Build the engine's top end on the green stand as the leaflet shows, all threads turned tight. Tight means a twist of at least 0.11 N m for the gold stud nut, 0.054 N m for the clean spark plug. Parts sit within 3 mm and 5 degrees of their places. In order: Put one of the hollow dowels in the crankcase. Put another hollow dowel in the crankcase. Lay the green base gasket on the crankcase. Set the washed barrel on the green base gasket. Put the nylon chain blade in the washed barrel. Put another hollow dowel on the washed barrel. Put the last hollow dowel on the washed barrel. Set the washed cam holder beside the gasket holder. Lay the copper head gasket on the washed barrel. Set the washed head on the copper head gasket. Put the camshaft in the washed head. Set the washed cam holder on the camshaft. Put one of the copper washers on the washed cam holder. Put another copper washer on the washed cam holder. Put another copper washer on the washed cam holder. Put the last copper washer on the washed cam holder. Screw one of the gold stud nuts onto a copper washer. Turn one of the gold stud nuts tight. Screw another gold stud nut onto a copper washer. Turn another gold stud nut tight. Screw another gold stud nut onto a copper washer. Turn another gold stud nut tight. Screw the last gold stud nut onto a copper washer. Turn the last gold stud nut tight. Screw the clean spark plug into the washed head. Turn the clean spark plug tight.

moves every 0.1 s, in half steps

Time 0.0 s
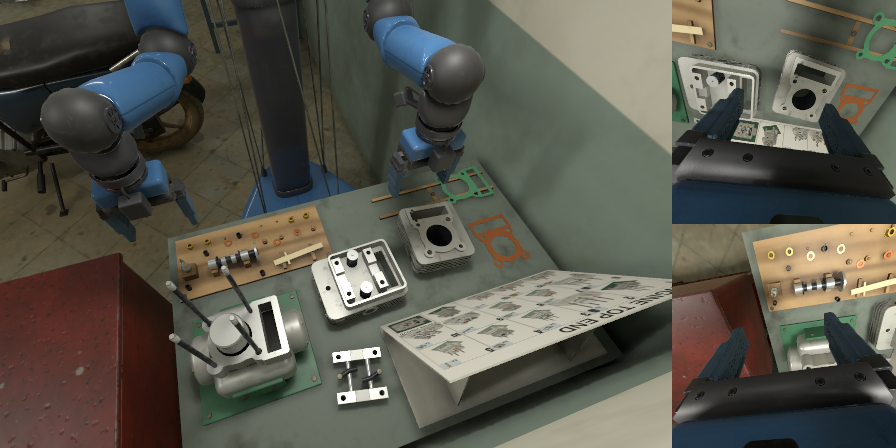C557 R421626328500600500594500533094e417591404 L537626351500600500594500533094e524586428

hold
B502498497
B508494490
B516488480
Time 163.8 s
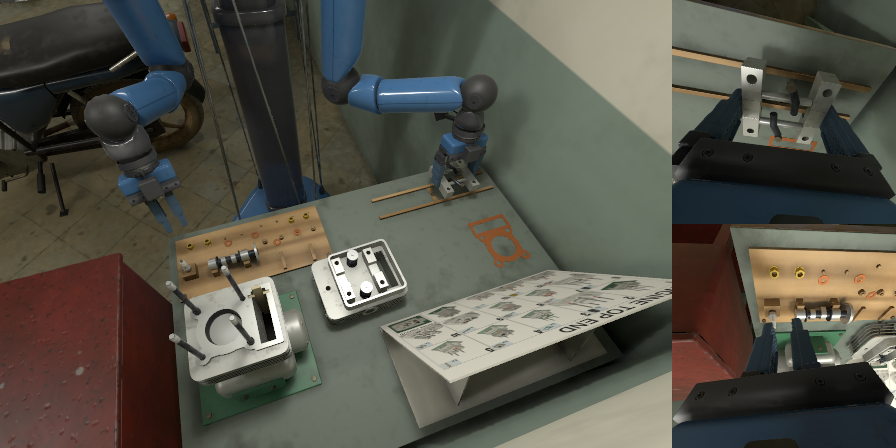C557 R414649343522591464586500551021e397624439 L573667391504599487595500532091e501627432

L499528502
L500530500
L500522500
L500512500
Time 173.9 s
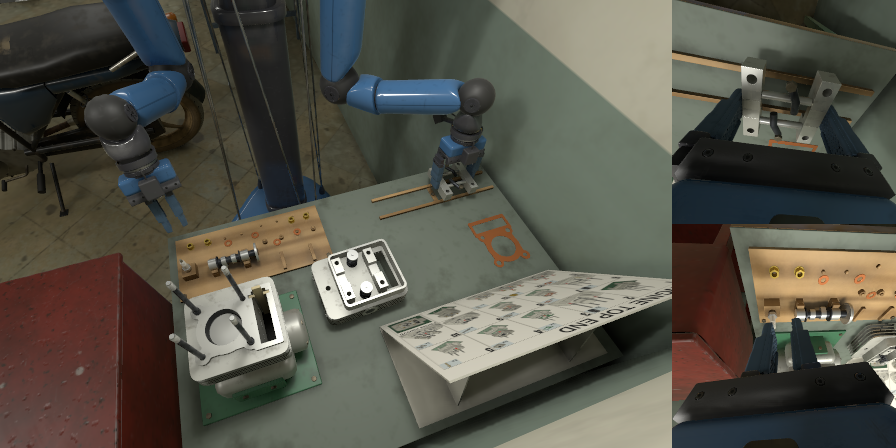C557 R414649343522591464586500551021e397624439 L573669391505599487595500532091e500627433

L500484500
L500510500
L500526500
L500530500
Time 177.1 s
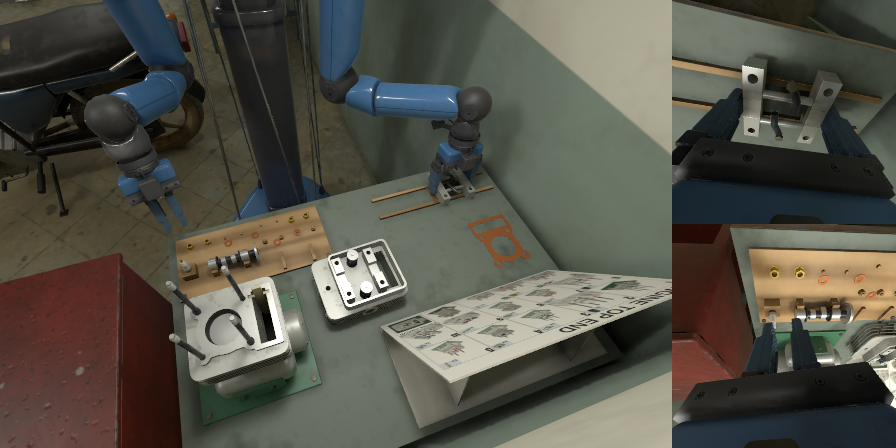C557 R414649343522591464586500551021e397624439 L573674391504599487595500532094e499627433

hold
L500500500500500500460
L499500502500500500460
L500498500500500500460
L500498500500500500490
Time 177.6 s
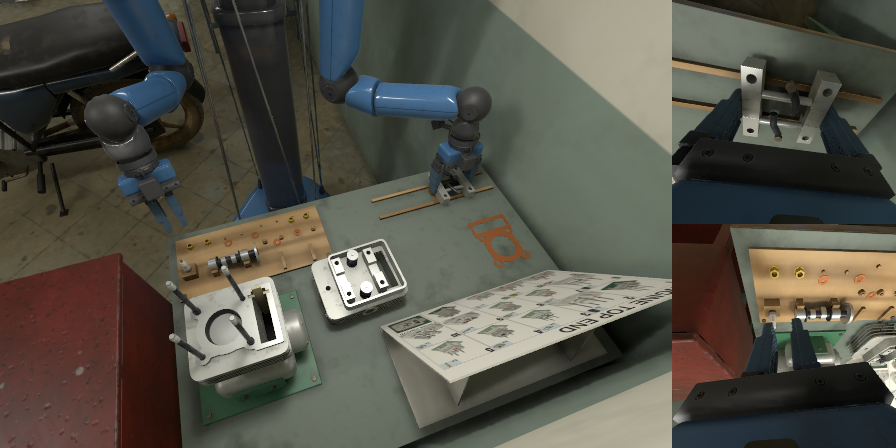C557 R414649343522591464586500551021e397624439 L573674391504599487595500532091e499627433

L500498500500500500490
L500498500500500500490
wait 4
L500486500
L500472500
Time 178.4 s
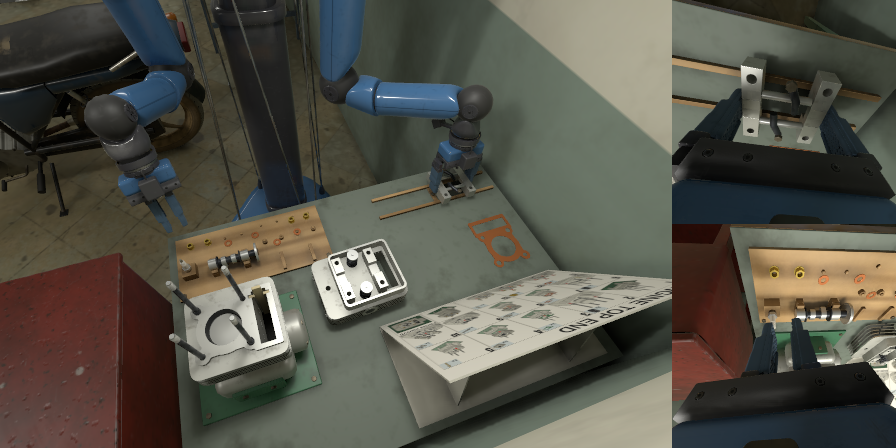C557 R414649343522591464586500551021e397624439 L573673391504599487595500532091e499627433

L500464500
L499464502
L500486500
L500512500
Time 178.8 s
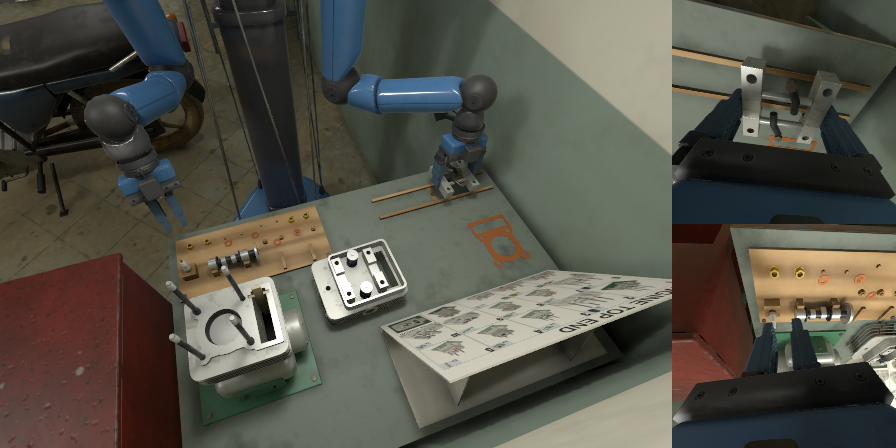C557 R414649343522591464586500551021e397624439 L573668391505599487595500532091e500627432

L500526500
L500530500
L500522500
L500512500
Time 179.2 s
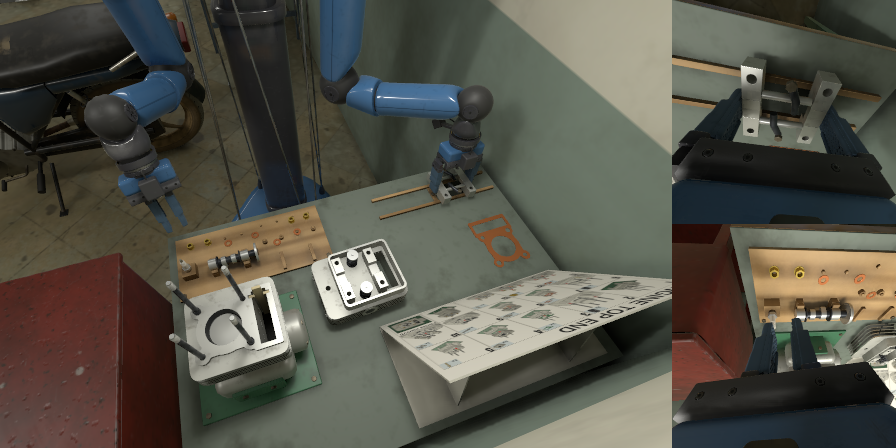C557 R414649343522591464586500551021e397624439 L573674391504599487595500532091e500627433

hold
L500500500
hold
hold
L500500500500500500510
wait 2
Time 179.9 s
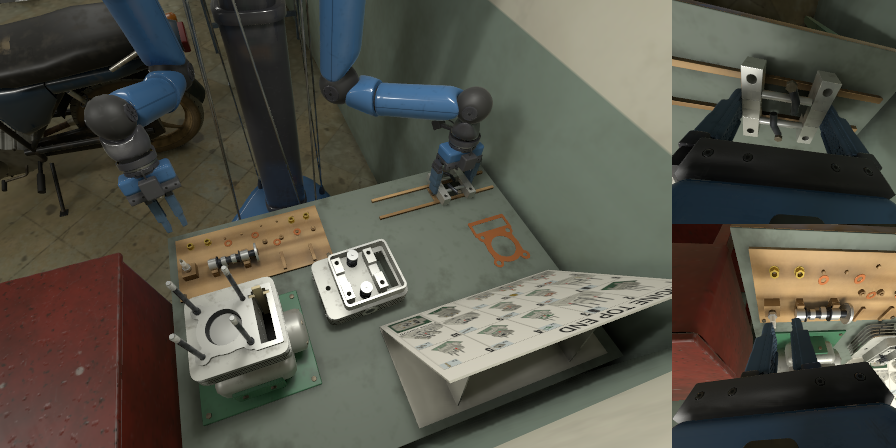C557 R414649343522591464586500551021e397624439 L573674391505599487595500532091e499627433

hold
hold
hold
L499486502
L499474502
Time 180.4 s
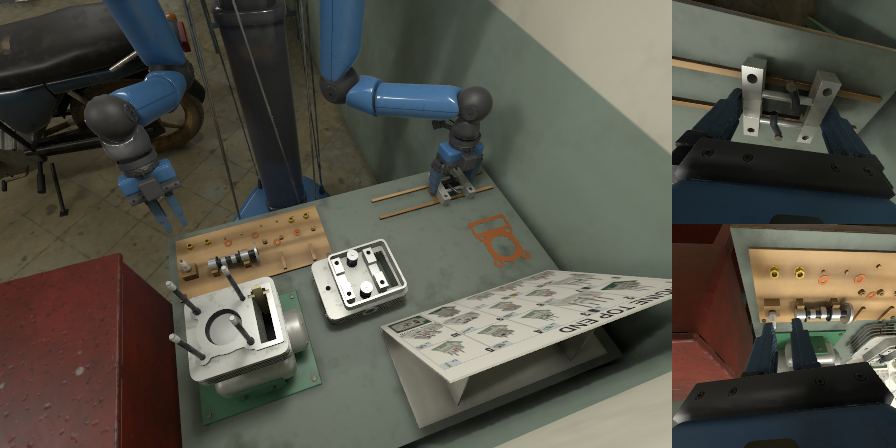C557 R414649343522591464586500551021e397624439 L573674391504599487595500531094e500627433

L500464500
L500458500
L498466499
L497476501
